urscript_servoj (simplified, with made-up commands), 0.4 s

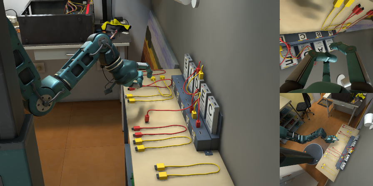R joints 50 12 108 -25 -96 -33, 371 -422 126, 52 -65 -55, 76 6 65, 27, tips 0 22 124, 19 11 153, -19 11 152. Torso joints 670. Base. Camera -749 -290 688, 87 -9 -48, -10 -99 0
servoj([0.8712, 0.2072, 1.8881, -0.4289, -1.6832, -0.5776])
rq_move(208)
set_thumb([0.000, 0.022, 0.124])
set_index([0.019, 0.011, 0.153])
set_middle([-0.019, 0.011, 0.152])
set_torso([0.670])
set_base([0.000, 0.000, 0.0000])

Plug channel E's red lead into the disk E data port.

servoj([0.9422, 0.1881, 1.9050, -0.2319, -1.7454, -0.3561])
rq_move(207)
